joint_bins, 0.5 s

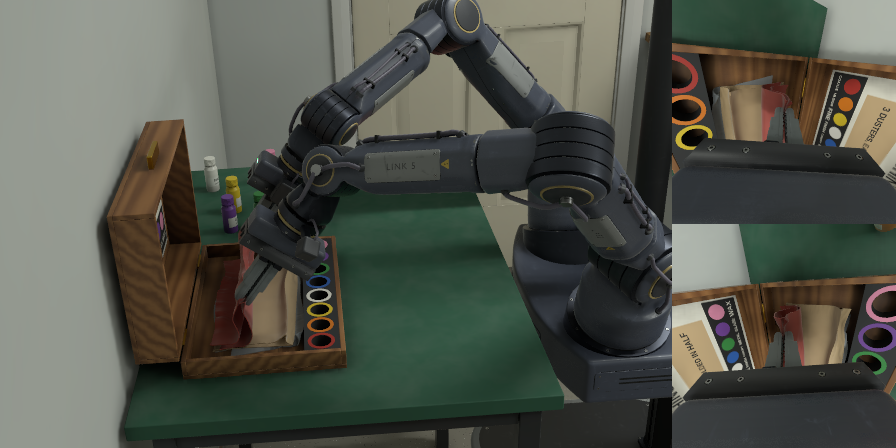R joints -28 47 11 72 -57 52 -31, 627 45 88, 60 1 -80, -80 -1 -60, 3. L joints 28 33 48 88 -68 48 -49, 628 233 86, 61 1 -80, 80 1 61, 3. Torso joints 317. Base. Camera 508 1302 734, -1 -89 -46, -100 4 -6

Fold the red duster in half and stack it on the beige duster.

122 121 121 154 117 115 151 0 134 118 123 152 119 111 145 7 128 128 128 128
